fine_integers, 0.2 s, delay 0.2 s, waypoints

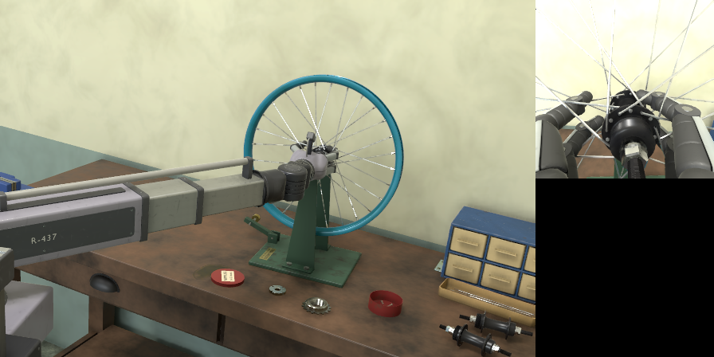R 816 -570 305, 97 -23 2, -23 -97 0, 53, tips 18 -48 147, 18 21 145, -18 17 144, -18 -36 146. Camera -943 -600 831, 94 9 -33, 12 -99 10
81605,-57047,30533,20800,-2419,21206,5278,1793,-4791,14657,1842,2087,14515,-1842,1650,14399,-1842,-3617,14581

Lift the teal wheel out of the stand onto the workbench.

81652,-57004,33665,20840,-2351,21113,3819,1824,-4194,14639,1842,1259,14328,-1842,1087,14208,-1842,-2877,14531
